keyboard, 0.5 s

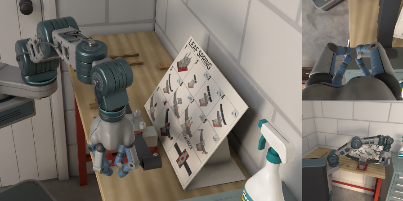R -60 764 833, 0 100 0, 87 0 -49, 25, tips 0 -18 154, 26 0 157, 0 26 157, -16 0 152. Base. Camera 913, 3 56 83, 100 -5 0

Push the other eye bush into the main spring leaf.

> d10 f1 w3 i1 q1 l2 x15
